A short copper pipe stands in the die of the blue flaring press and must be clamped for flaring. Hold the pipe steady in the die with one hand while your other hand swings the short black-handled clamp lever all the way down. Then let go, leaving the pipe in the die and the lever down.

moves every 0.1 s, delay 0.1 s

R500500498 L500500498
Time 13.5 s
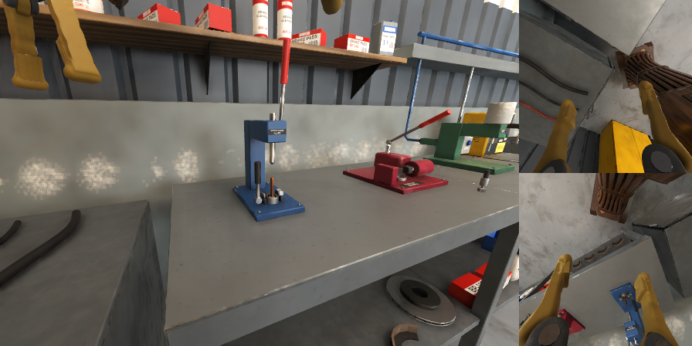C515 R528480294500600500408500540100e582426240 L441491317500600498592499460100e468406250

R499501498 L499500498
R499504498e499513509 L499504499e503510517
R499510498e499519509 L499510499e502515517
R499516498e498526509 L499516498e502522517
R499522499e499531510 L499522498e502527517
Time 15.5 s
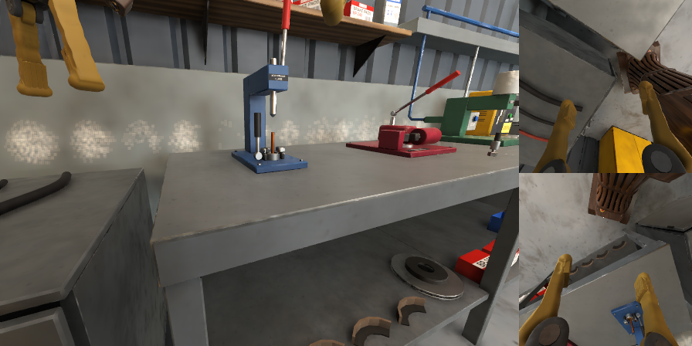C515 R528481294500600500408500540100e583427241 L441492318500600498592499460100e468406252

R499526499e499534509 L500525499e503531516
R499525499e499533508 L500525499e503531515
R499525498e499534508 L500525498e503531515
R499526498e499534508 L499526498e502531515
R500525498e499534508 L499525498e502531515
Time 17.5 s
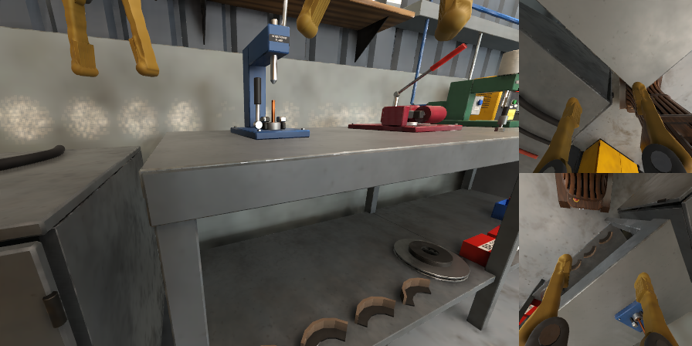C515 R523483308478597513421475556100e586432244 L456484329496599511599505485082e472407248

R488507531507514518500 L534486525510485501500e506505517
R489506529506513517500 L532487523509486501500e505505519
R492503520504509512500 L522491515507490501500e492500520
R495501510502505507500 L511495507e476494522
Le464490523
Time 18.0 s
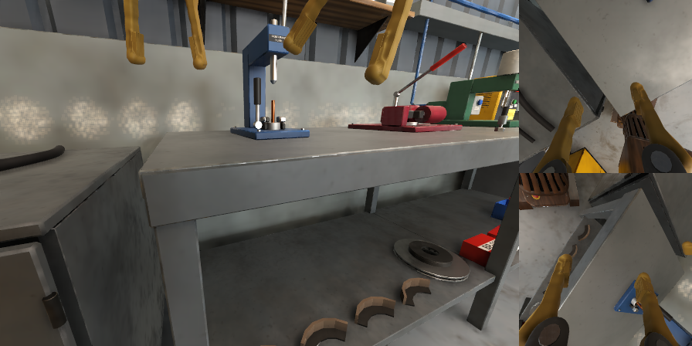C515 R520485319462590523438457565100e589436246 L467480338491598520600508502077e472407249

Le460491525
Le460493528
R498501503501502502500 L503498502501499500496e470498529
R494502512502505508500 L513494510504495501500e492504529
R491504522504509513500 L523488518508491501494e516510526
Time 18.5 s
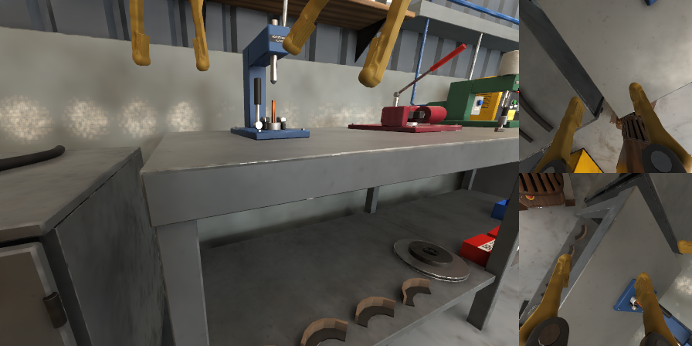C515 R519485320460588525440454566100e590437247 L468480338491597521600508504073e455402252

R490505527504512517500 L530488522509489502500
R489505529504513518500 L531490524509489503496
R488505529504513519500 L531490524509489503500e538519529
R487504529504512519500 L530490523509490503495e529519533
R487504529503512520500 L530491523509491502500e522519536
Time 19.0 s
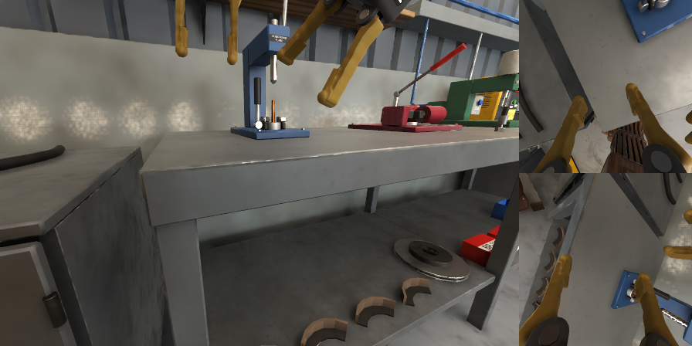C515 R514488334444574538468438572100e591445251 L482475349482593532597511522059e466406258

R487504529502512520500 L528492523509491502496e518520538
R487504528502512520500 L528493523509492503500e517521540
R487503527502512519500 L527493523510492503495e516523542
R487503527501512519500 L526494524510493503500e517526542
R487503526501512519500 L526494524510493502496e520530541
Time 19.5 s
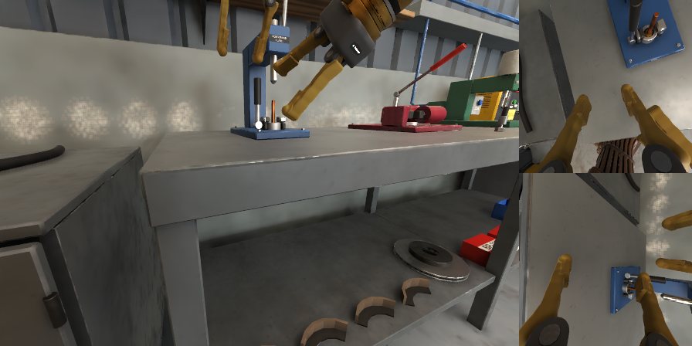C515 R509490346433555551499432573100e590454256 L494472360474587541593511535050e471412267

R487503526500512520500 L525496524509494502500e523533541
R487502525500512520500 L524497524509495503495e524536540
R487501525499512520500 L523499523509496503500e524539539
R486501524499512519500 L523500523510496503496e524542539
R486501523498512519500 L521502522510496503500e523545538
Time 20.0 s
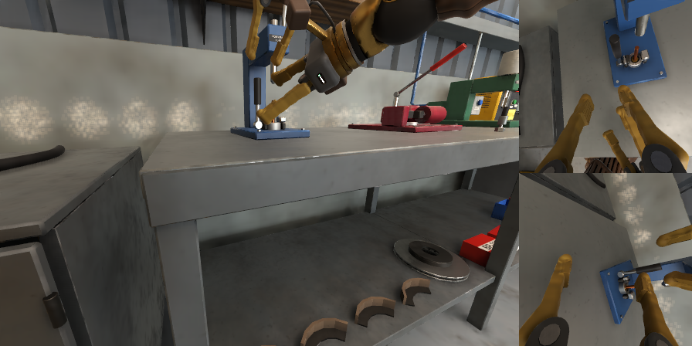C515 R504491357430538561528437572100e587460260 L504471370467581549590510543038e477419275

R486500519499510517500 L518503519508497502500e518544538
R490500511499507511500 L510503512e507536534
L503501504503500500500e497525531
Le491520529
Le490519529
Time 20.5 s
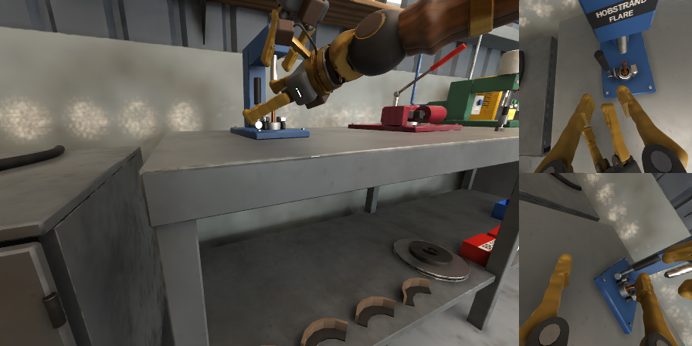C515 R501492364431527568547445569100e582465264 L510472377464576554588508547037e481428284

Le492521529
Le494523528
R495498501500502503500 L500501502502500501495e501530528
R491498509499506509500 L506504510505499501500e515541526
R487499516497509515500 L510509517507499502494e527550523
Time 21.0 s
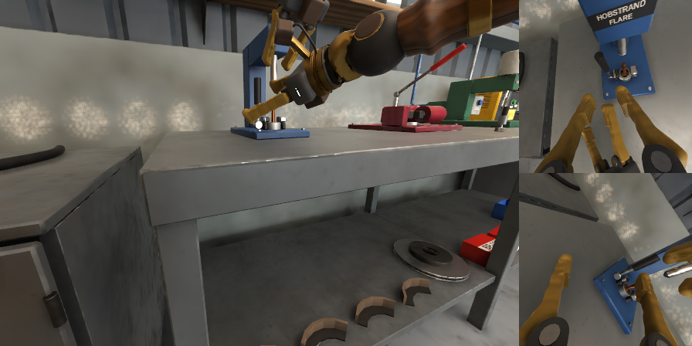C515 R500492366432524569551447568100e581465265 L511472378463574556588508547032e474430292

R484499520496512518500 L511513520508499502500e533554520
R483498520495513518500 L508516519509500502500e530552518
R482498519495514518500 L505518518510500502500
R482498518495514518500 L501520517510501501500
R482497518494515518500 L500522515510502501500
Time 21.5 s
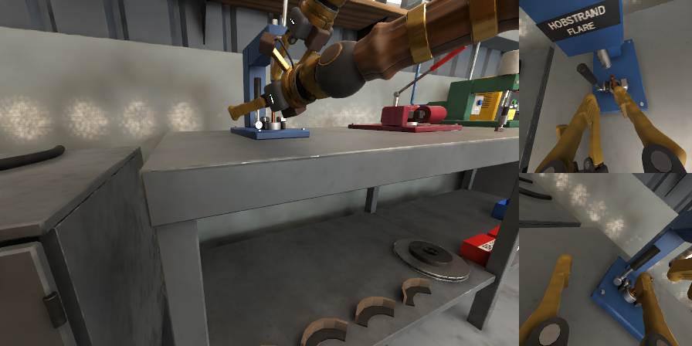C515 R495493375440514579572466561100e571467268 L515478388461567563587505549028e481441296

R484496515494513516500 L497520512509503501500
R485496510495511512500 L495517507507503500500
R490497505497508508500 L495511503505502500500
hold
hold
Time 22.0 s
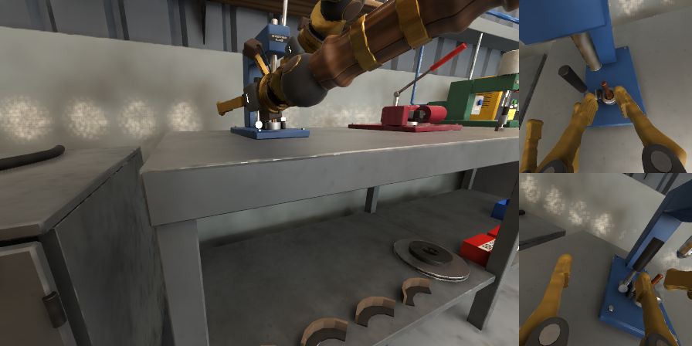C515 R490493382451510587585485550100e557465271 L515485393462560571588500547028e481444297

hold
hold
R498497496
hold
hold
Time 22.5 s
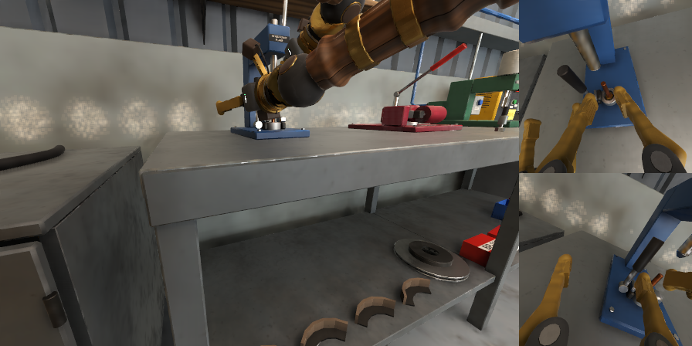C515 R490493382452510587586486549100e556465271 L515485394462559571588500547028e481444297

R498496496 L496499495
L496498495
R498496495
hold
hold
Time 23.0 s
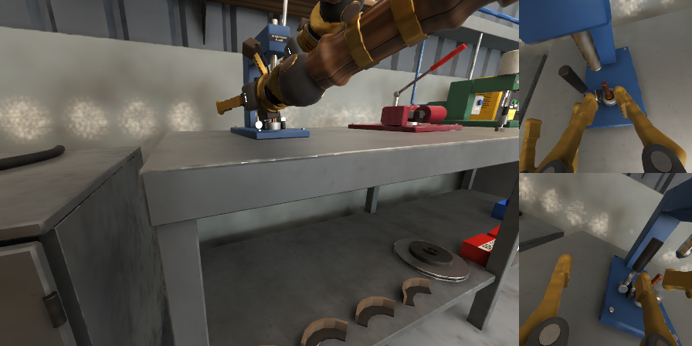C515 R490492382452510587586486549100e556464271 L515485393462559571588500547028e481443297

hold
R497497497500499501500 L495503500
R497497499 L492507505501500500500
R497497500 L489512511
R497497499500499500500 L487514513
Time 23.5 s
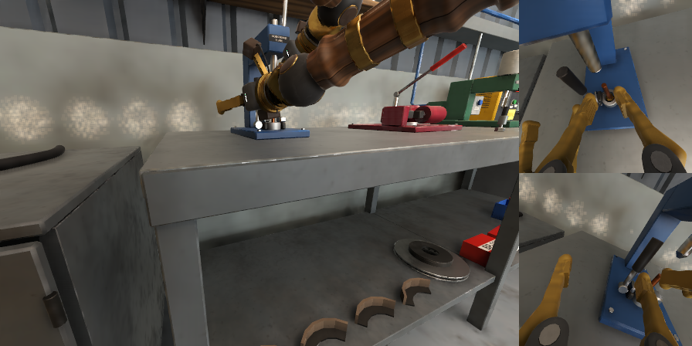C515 R490492382452510587586487549100e556465271 L514486395462559571588500547028e481444298

R498496498 L488512511
R499496498 L489510508500499500500
R498497498 L491508503
R498497498 L492506499500500500472
R498497498
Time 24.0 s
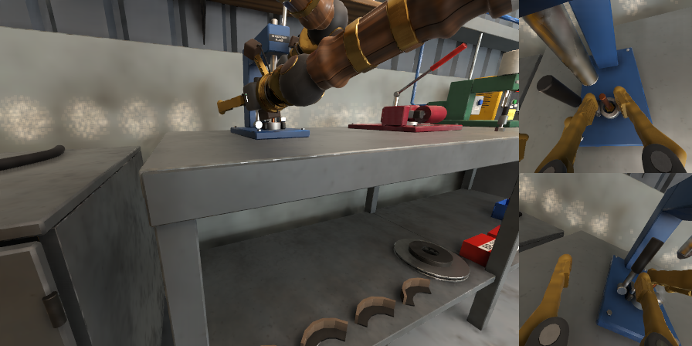C515 R490492384451510587586487550100e555467271 L511491402461560570588500548027e482453302

R499496498
R500496498501499500500
R501496498
R503496498
R503496498
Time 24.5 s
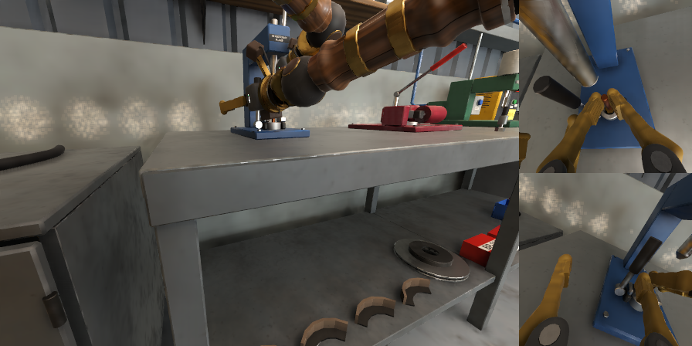C515 R491492386451510586585486550100e555469272 L511491402461559571588500548008e481453302

R502495499
R500495499
R498496499
R496496499
R496495499
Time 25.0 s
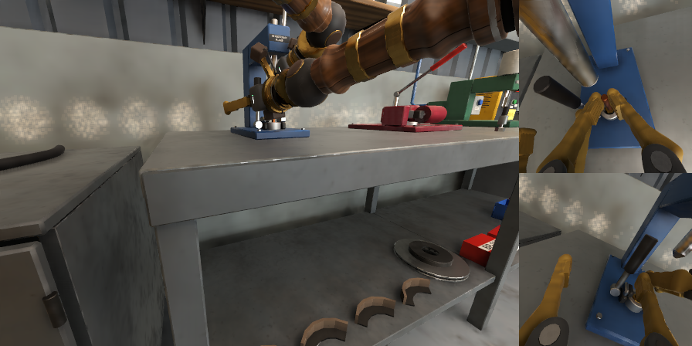C515 R493492388451510586585487550100e554472272 L511491402461559571588500548008e481453302

R495496498501499500500
R496495498
R497497496
R497497494
hold
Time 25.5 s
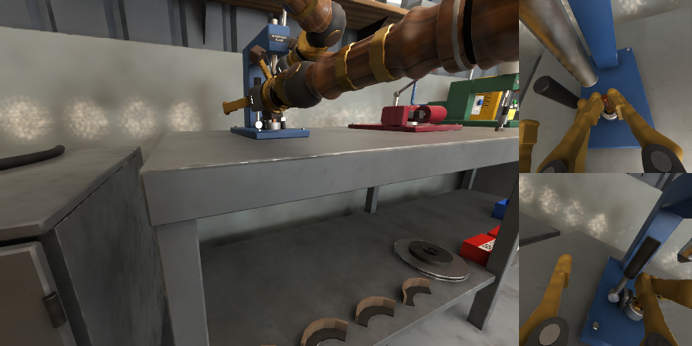C515 R492493391450510586585486551100e550479273 L511491402461559571588500548008e481453302

hold
hold
hold
hold
R499496489
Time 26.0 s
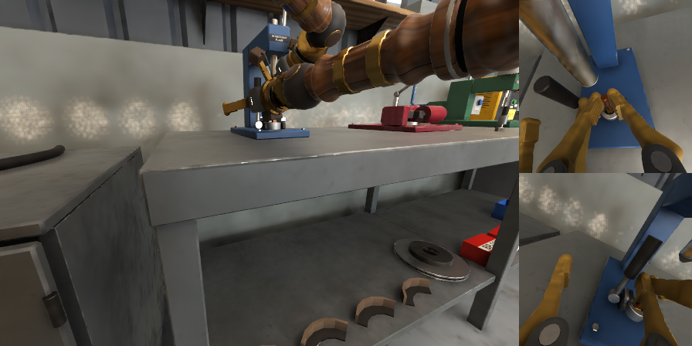C515 R491493392450509586585486551100e549480273 L511491402461559571588500548008e481453302

hold
hold
hold
R495495487501499498500
R491496484501498494500
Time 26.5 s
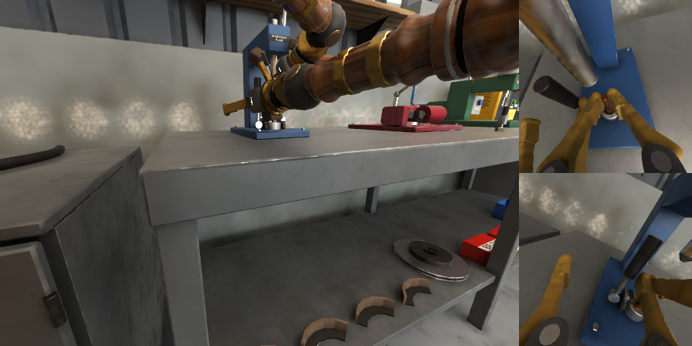C515 R491493392450509586585486551100e549480273 L511491402461559571588500548008e481453302

R488498482502496489500
R485500481504494485500
R483501480505492484500 L494500492
R482500480505492485500
R481496480504492490500
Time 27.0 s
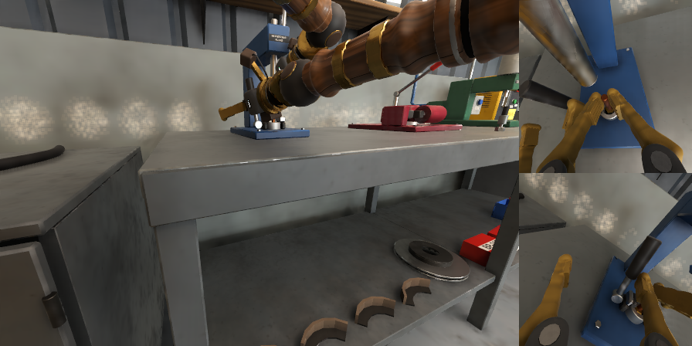C515 R488494389446514583578471555100e549477273 L511491402461559571588500548008e481453302

R479493480504493495500
R479493481503493498500
R480495482503494500500
R480498482502494500500
R482501482501494501500
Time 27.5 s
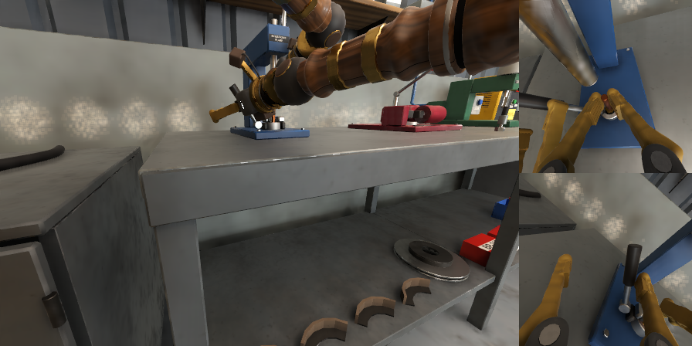C515 R483494386441514579572464560100e549480273 L510491402461559571588500548008e481452302

R483504482
R484507482499495501500
R485509482498496501500
R486512483498496501500 L495501493
R488513484498497501500
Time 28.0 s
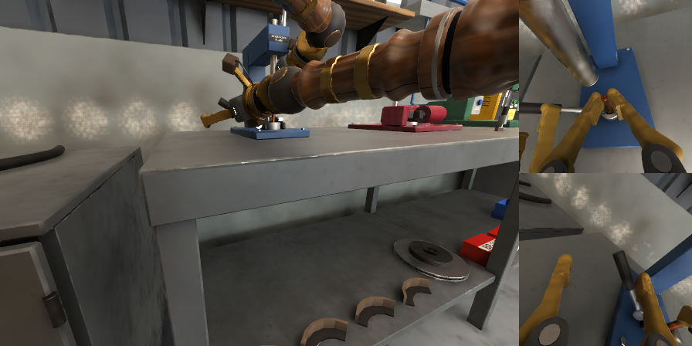C515 R477498383436513576569466564100e548485273 L510491402461559571588500548008e481452302

R491514485497497501500
R493512486
R494512487
R496508489497498501500
hold
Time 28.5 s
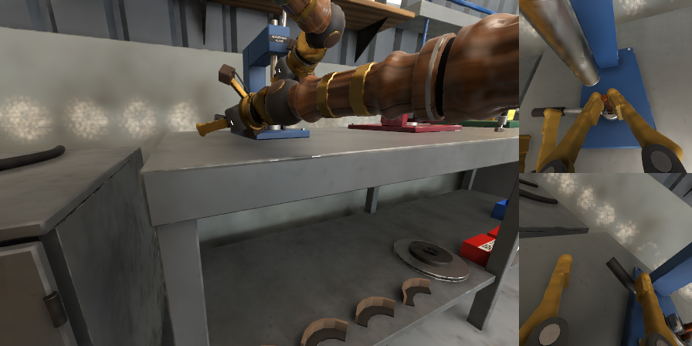C515 R475502382435513574568466565100e547489273 L510492402461559571588500548008e481453302

hold
hold
hold
R498499491
R499494491
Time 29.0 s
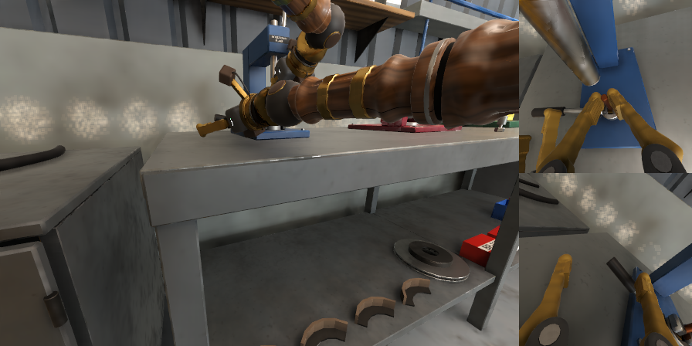C515 R476502382434514574567466566100e547489272 L510492402461559571588500548008e481453302

R500490491
R501486491 L497500493501500500527
R504482489499500500500 L497500493
R506484484
R508485478 L497497491
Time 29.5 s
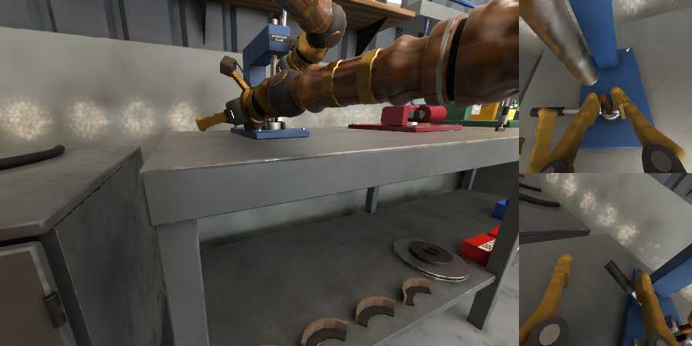C515 R476499380433515573567469568100e549486272 L511492402461559571588500548029e481453302

R509487473 L499494486500501500500
R512489466 L505486478
R514491460 L510479469
R516493457 L516470460
R517495457 L519466454
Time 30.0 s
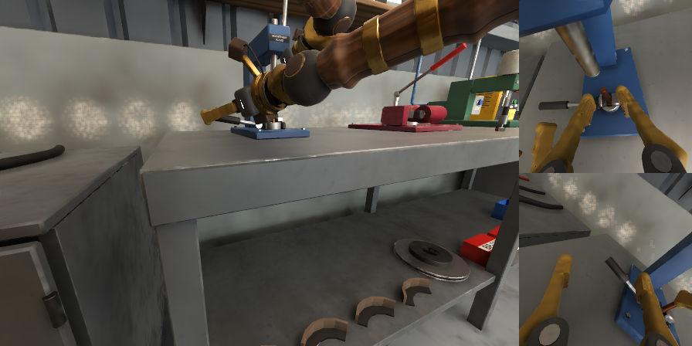C515 R482495370434515574567468567100e562469271 L513487396461559571588500548035e482447299

R514496463 L518467457
R510497471 L514473464
R504497481500500500500 L508484477
hold
hold
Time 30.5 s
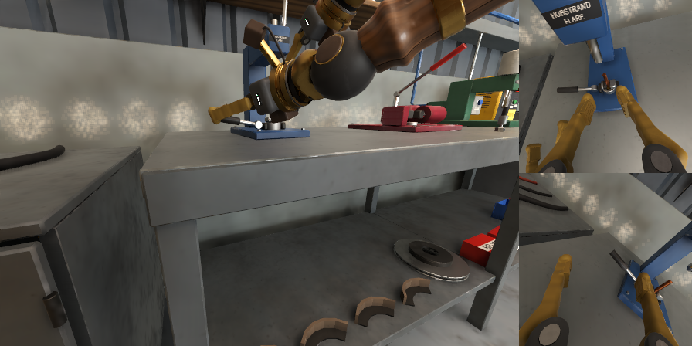C515 R489494359434516574568468567100e571455265 L521476383462559571588500547035e483436290

L497499497
R497499496500499500500
hold
hold
hold
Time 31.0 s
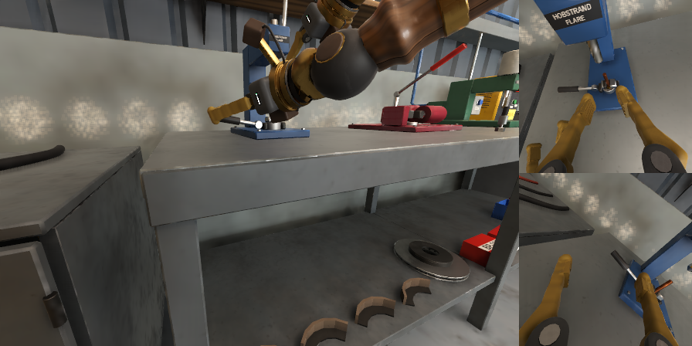C515 R488495358434516574567468567100e571454265 L521476382462559571588500547035e484436290

hold
hold
R497497496
R496497496
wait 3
R498498497
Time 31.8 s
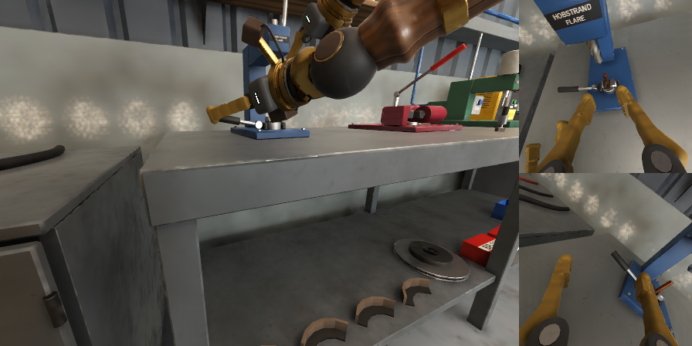C515 R488494358434516574567468567100e571454265 L521476382461559571588500548035e484436290

hold
hold
hold
hold
hold
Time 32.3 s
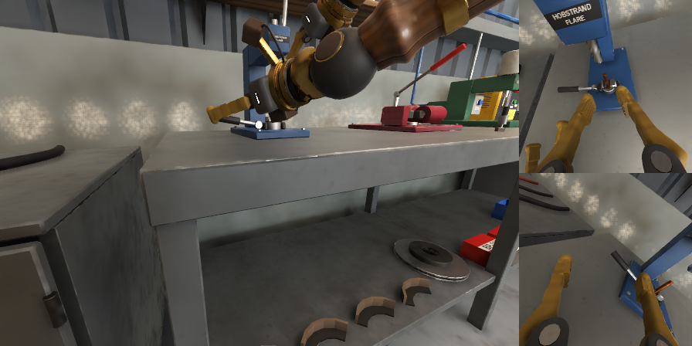C515 R488494358434516574567468567100e571454265 L521476382461559571588500548035e484436290

hold
hold
hold
hold
hold
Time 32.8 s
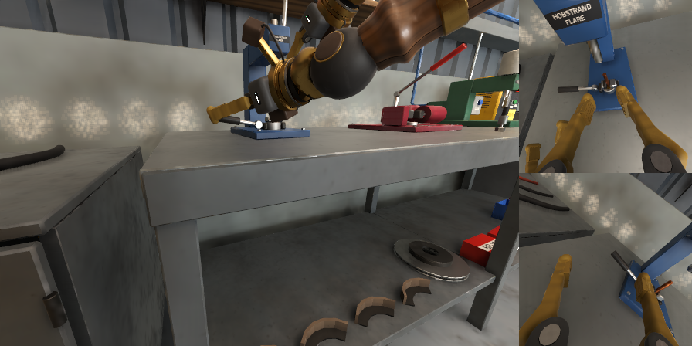C515 R488494358434516574567468567100e571454265 L521476382461559571588500548035e484436290

done
